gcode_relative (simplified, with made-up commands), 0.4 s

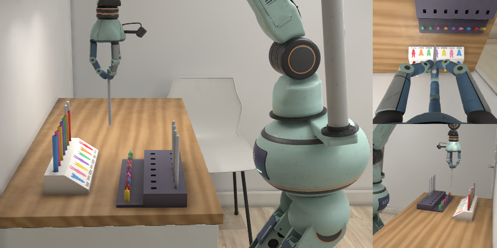R 500 54 278, 0 0 -100, 51 86 0, 3, tips 0 -11 145, 8 5 145, -7 4 146. Base. Camera 429 1638 558, -9 -96 -26, -100 9 2

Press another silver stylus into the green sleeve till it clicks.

G91 G1 X80.9 Y-22.6 Z24.9 A0.0 B0.0 C0.0 S2.0
